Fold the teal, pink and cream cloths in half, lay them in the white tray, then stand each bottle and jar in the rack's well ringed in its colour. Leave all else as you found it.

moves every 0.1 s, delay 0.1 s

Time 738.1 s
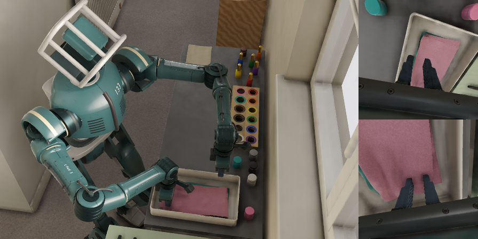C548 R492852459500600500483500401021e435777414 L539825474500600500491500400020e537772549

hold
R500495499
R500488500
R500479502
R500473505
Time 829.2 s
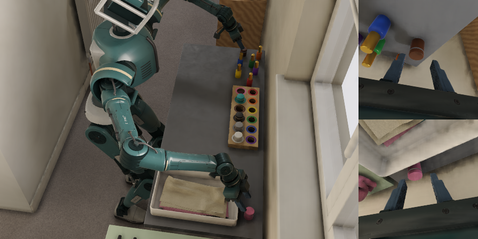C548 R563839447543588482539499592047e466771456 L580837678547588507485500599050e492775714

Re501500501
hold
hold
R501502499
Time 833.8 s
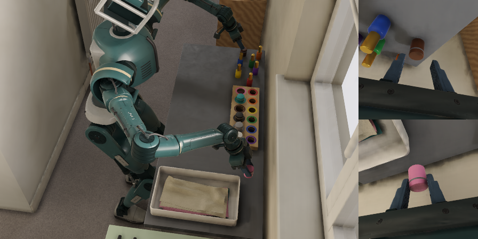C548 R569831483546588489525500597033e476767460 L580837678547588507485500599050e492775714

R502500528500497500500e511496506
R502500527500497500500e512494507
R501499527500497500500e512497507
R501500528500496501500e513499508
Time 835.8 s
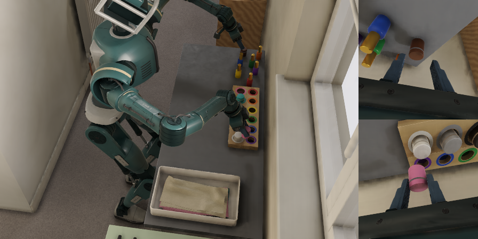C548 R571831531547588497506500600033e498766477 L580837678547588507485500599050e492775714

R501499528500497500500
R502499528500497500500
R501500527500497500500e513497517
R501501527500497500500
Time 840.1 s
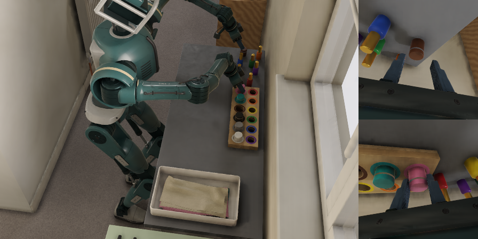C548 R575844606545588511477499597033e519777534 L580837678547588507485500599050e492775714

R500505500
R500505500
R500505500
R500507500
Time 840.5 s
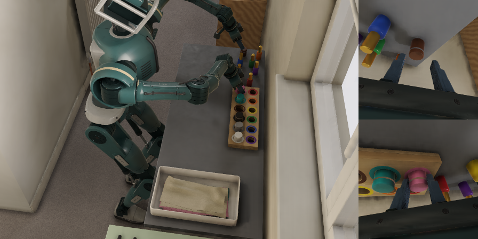C548 R575846606546588511477499597033e519777534 L580837678547588507485500599050e492775714

R500500500
hold
hold
hold
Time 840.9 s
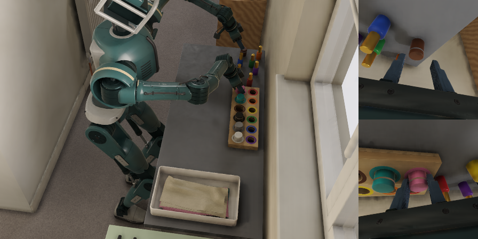C548 R575846606546588511477499597033e519777534 L580837678547588507485500599050e492775714

hold
hold
R500500500500500500514
R500500500500500500508
hold
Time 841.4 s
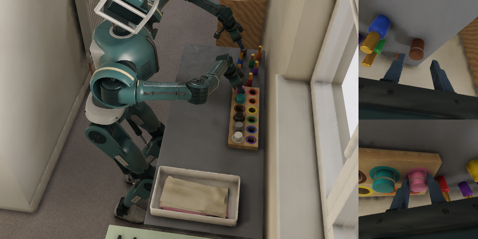C548 R575846606546588511477499597041e519777534 L580837678547588507485500599050e492775714

hold
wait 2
R497492500500500500505
R493482498
R486474492499501500500
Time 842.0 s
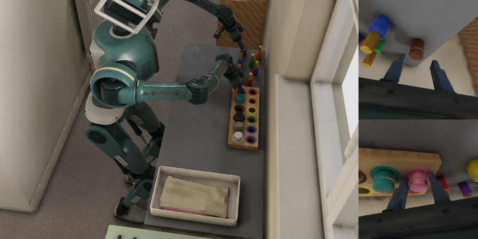C548 R574844606546588512477499597045e519775533 L581837678547588507485500599050e492775714

R479472485499501501500
R474474479499502502500
R471478475499503503500
R470481473499503503500
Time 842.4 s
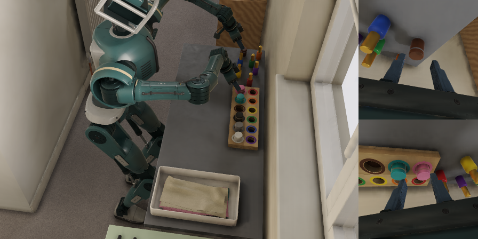C548 R567834600545589510478500598046e519768525 L580837678547588507485500599050e492775714

R469482473499502503500
R470482472499502503500
R470483472499503503500
R471485470500503503500
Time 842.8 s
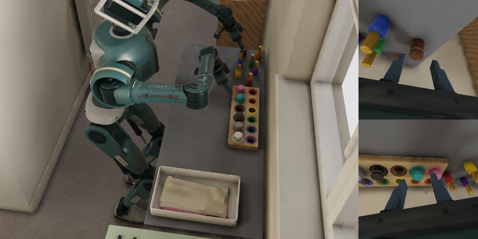C548 R552824587542591507482500598046e515760509 L580837678547588507485500599050e492775714

R473487467500503503500
R475490464499504504500
R476491463499504504500
R476492463499504504500
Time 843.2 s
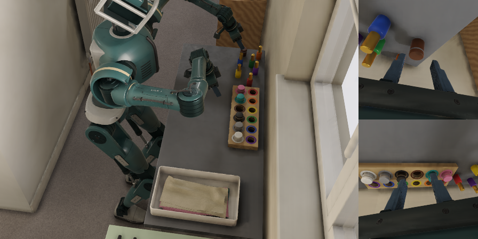C548 R542819575539592506486500599046e511757498 L580837678547588507485500599050e492775714

R477493462500504503500
R477493462500504503500
R477493461499504504500
R477493462499504504500
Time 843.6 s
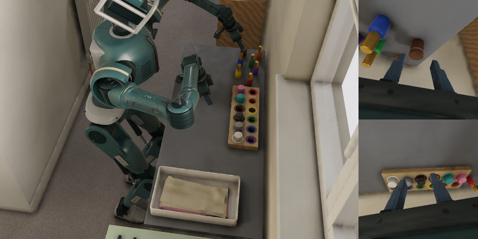C548 R531816557535594503492499600046e499755480 L581837678547588507485500599050e492775714

R477493463500504504500
R477493463500504504500
R477493462499504503500
R477492462499504503500e458500473
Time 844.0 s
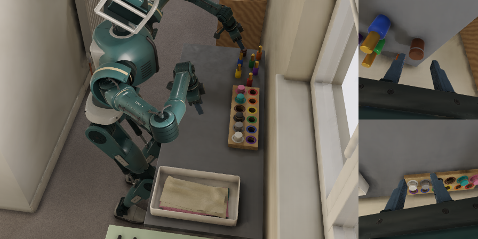C548 R523813543530595502497499600046e488755470 L580837678547588507485500599050e492775714

R478492463500504503500
R478493463500504504500
R477493463499504504500
R477492463499504503500
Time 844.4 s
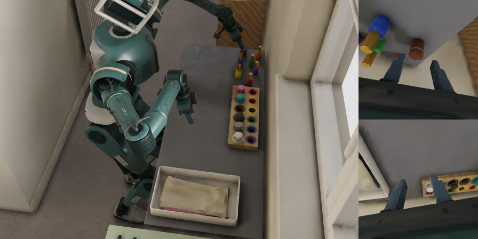C548 R512809525525597500504499600046e463758456 L580837678547588507485500599050e492775714

R479493464500504503500
R484494470500503503500
R488495478499502503500
R494498488
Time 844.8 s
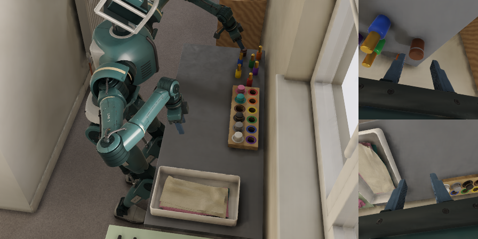C548 R504806511522598498509500600046e446764453 L580837678547588507485500599050e492775714

R498500496500501501500
hold
hold
hold
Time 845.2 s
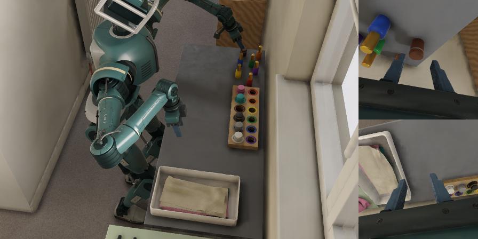C548 R503806509520598498510500600046e445764452 L580837678547588507485500599050e492775714

L501502500
L503505499
L504509499
L505512499
L505513500
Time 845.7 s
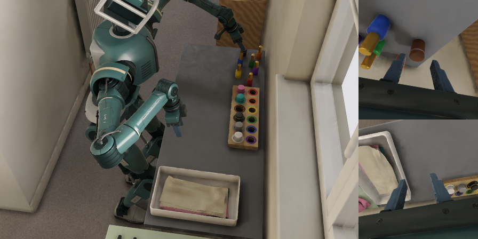C548 R503806509520598498510500600046e445764452 L582839678547588507485500599050e494776713

L506512500
L506511500
L506511501
L505510500
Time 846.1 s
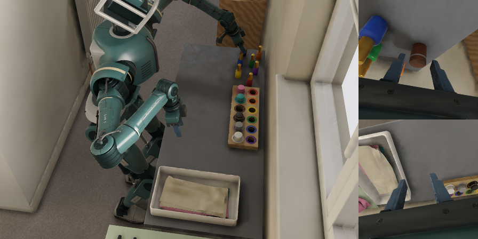C548 R503806509520598498510500600046e445764452 L584845678547588507485500599050e497778711

L503507500
L501503501
hold
L500500500
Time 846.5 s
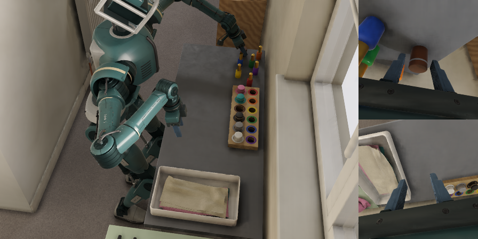C548 R503806509520598498510500600046e445764452 L585847678547588507485500599050e498779711

hold
L500500500500501500460
L500500500500501500460
L500500500500500500460
L500500500500500500461
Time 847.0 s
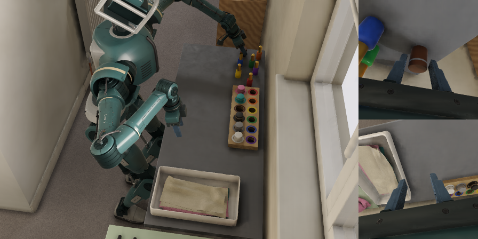C548 R503806509520598498510500600046e445764452 L585847678547588507485500599039e497779711

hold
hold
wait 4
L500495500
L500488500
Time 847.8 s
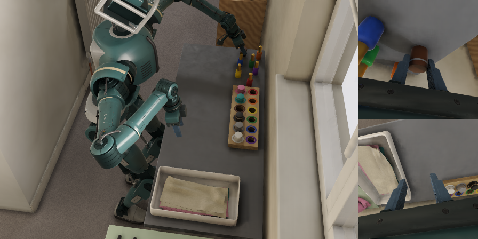C548 R503806509520598498510500600046e445764452 L585847678547588507485500599033e497779711

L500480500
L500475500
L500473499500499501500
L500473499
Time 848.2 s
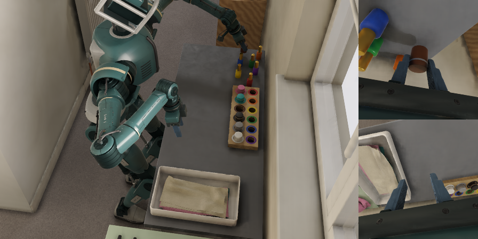C548 R503806509520598498510500600046e445764452 L585839678547588507485500599034e496777712

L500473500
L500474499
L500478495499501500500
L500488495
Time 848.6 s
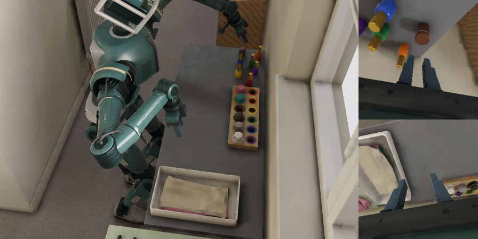C548 R503806509520598498510500600046e445764452 L585827678546588507485500599009e496775712

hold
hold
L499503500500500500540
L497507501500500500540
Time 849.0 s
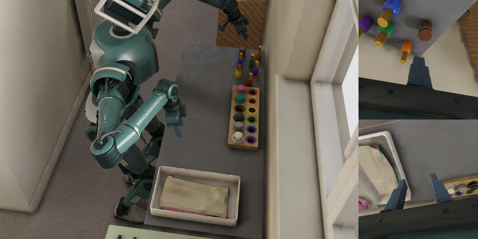C548 R503806509520598498510500600046e445764452 L585826677546588506485500599000e496775712

L495511501500500500540
L494514501500500500540
L493516501
L493516501
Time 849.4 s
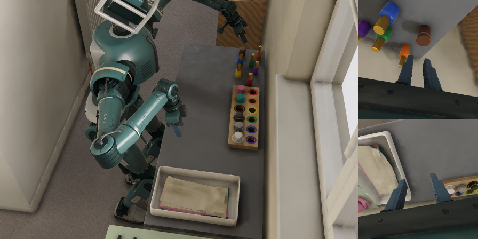C548 R503806509520598498510500600046e445764452 L583831677546588506485500599029e494775713

L493516501
L494515501
L494512501
L496508501
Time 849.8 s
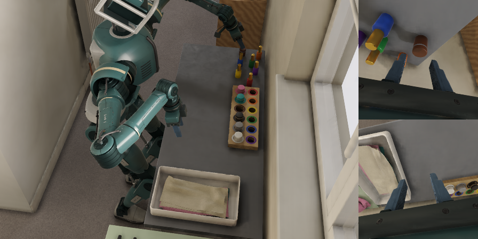C548 R503806509520598498510500600046e445764452 L580837677546589506485501599046e492776714

L498505501
hold
hold
hold
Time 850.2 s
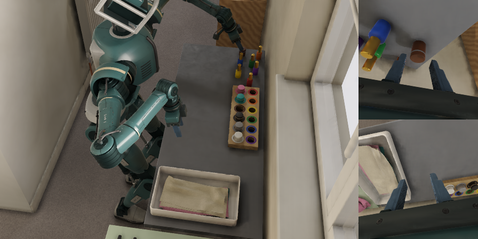C548 R503806509520598498510500600046e445764452 L579839678546589506485501599046e492776714

L501502500501500500500
L502504500
L503508500
L504509501
L505510501
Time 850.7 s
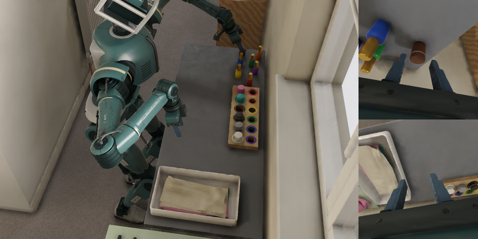C548 R503806509520598498510500600046e445764452 L580841678546588507485500599046e493777713

L505510501500499499500
L505511501
L505510501
L504508501
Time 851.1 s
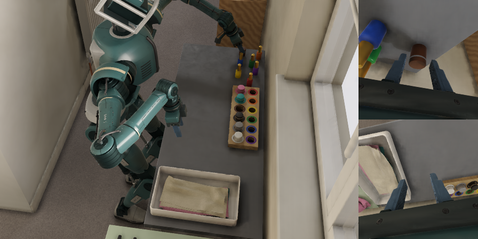C548 R503806509520598498510500600046e445764452 L583846678547588507485500599046e495778712

L503505500
L501503500
hold
L500500500
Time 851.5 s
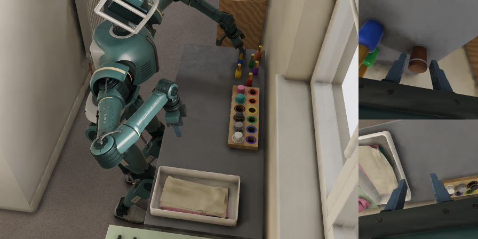C548 R503806509520598498510500600046e445764452 L584848678547588507485500599046e496779712

hold
L500500500500500500460
L500500500500500500460
L500500500501500500460
L500500500501500500462
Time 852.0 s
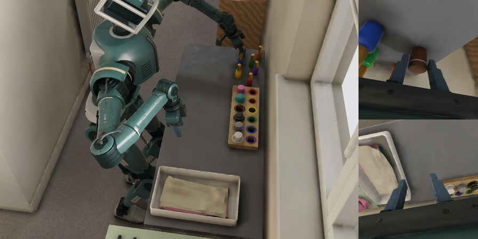C548 R503806509520598498510500600046e445764452 L584848678547588508484499599034e496779712

hold
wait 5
L500499500
L500498500
L500497500
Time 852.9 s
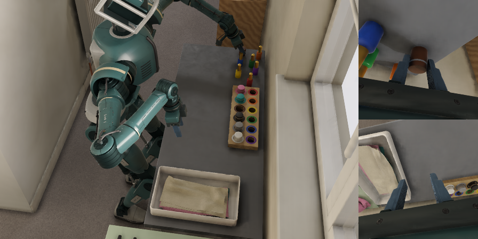C548 R503806509520598498510500600046e445764452 L584847678547588508485499599033e496779712

L500496500
L500495500
L500494500
L500492500
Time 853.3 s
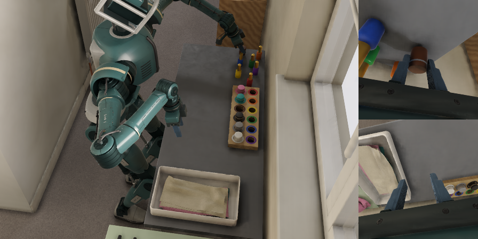C548 R503806509520598498510500600046e445764452 L584845678547588508484499599033e496779712

L500491500
L500489500
L500486500
L500480500499501500500
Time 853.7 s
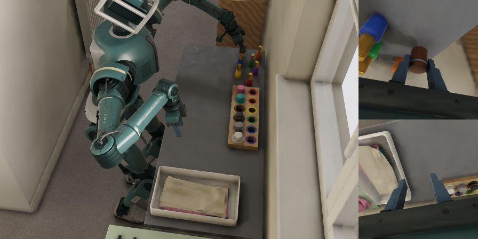C548 R503806509520598498510500600046e445764452 L584841678547588508485499599033e495777712

L500475500
L500473500499500501500
L500473499
L500474495500501500500
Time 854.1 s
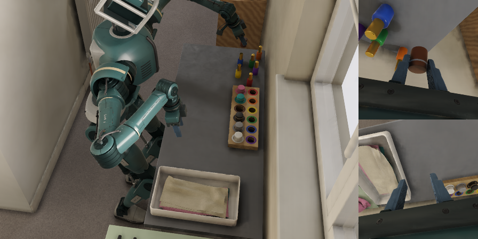C548 R503806509520598498510500600046e445764452 L584829678546588507485500599033e494775713

L499478490499502500500
L498486483499503500500
L497494476500503500500
L497499473501504500500
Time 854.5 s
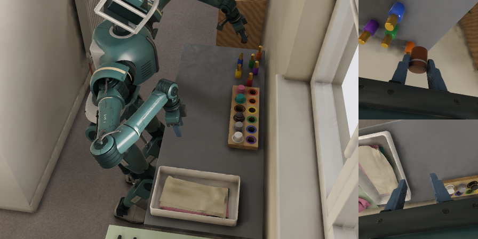C548 R503806509520598498510500600046e445764452 L583823672547588505489501599033e496775712

L497500472500504500500e511498495
L497500472500504500500e510499495
L497499472500504500500
L496501472500504501500
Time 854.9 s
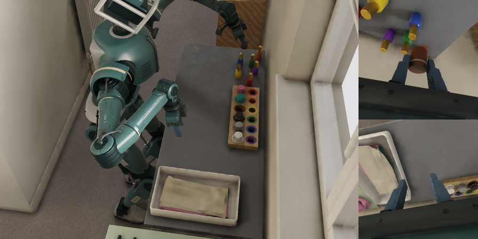C548 R503806509520598498510500600046e445764452 L581823660547588502495500600033e501775710

L496500473500504500500
L496500472500504500500
L497500473500504500500
L497500473500504500500
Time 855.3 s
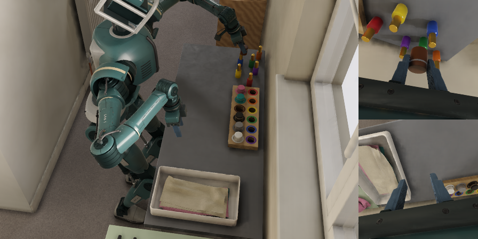C548 R503806509520598498510500600046e445764452 L580823648547588500501500600033e506777706

L496500472500504500500
L496500472500504500500
L497500473499504500500e513499490
L497500473500504500500
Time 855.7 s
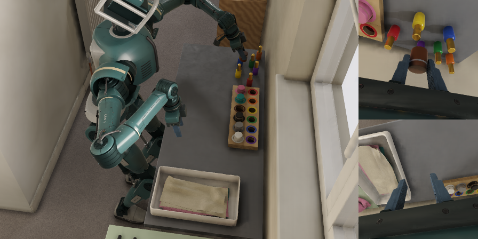C548 R503806509520598498510500600046e445764452 L578823636547588496507501600033e512778702

L496499472500504500500
L496500472500504500500
L496500472500504500500
L496500473500504500500
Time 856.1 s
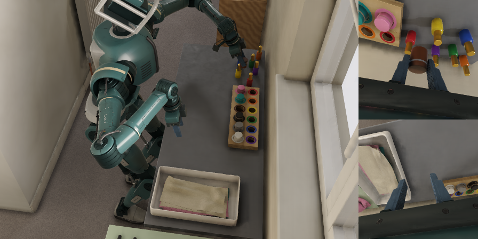C548 R503806509520598498510500600046e445764452 L576823625546588494512500599033e518779696

L497500473500504500500
L497500472500504500500
L496500472500504500500
L496500472500504500500
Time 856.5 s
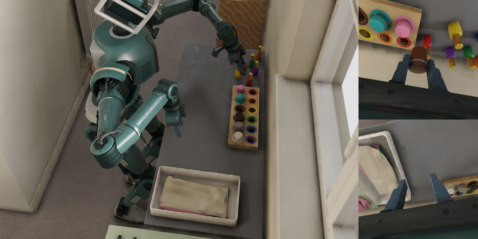C548 R503806509520598498510500600046e445764452 L575823614546588492517500598033e523780690

L496500473499504500500e512499482
L496500472499504500500
L496500472500504500500
L496500473500504500500
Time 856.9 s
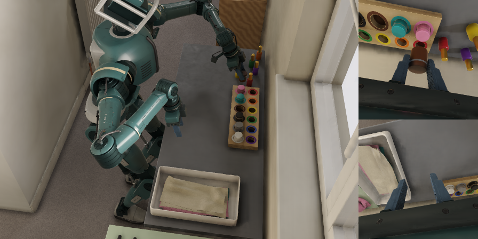C548 R503806509520598498510500600046e445764452 L573823601545589488524501597033e530780680

L497499473500504500500
L497499473500504500500
L496500472500504500500
L496500472500504499500
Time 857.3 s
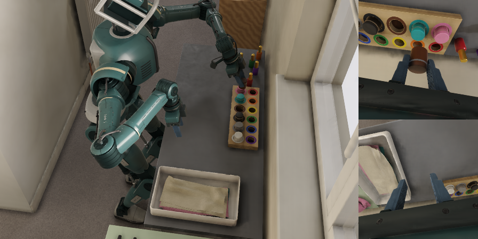C548 R503806509520598498510500600046e445764452 L571823589544589486529501596033e534781671

L496501473500504499500e508498478
L496503474500504500500
L497506475500504500500
L497515484
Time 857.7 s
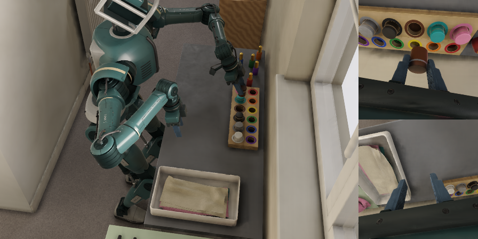C548 R503806509520598498510500600046e445764452 L570824580544588484534500594033e536781664

L498523492
L500527498
L500527500
L500522500
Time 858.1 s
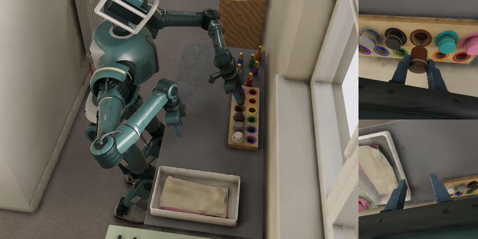C548 R503806509520598498510500600046e445764452 L570833576544588483535500594033e537785660

L500515500
L500507500
hold
L500500500
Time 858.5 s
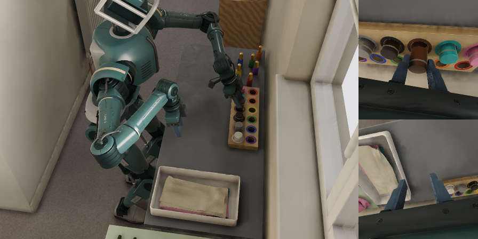C548 R503806509520598498510500600046e445764452 L570839576544588483535500594033e536789660

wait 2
L499501500
L499502500
L499503500
L499504500
L500505500
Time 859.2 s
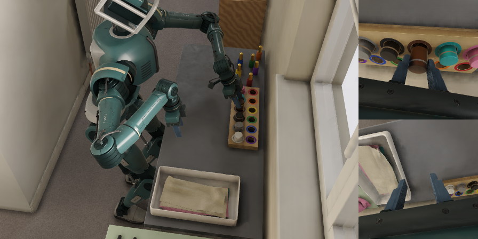C548 R503806509520598498510500600046e445764452 L569840576544588483535500594033e536790660

L500506500
L500506500
L500505500
L500505500
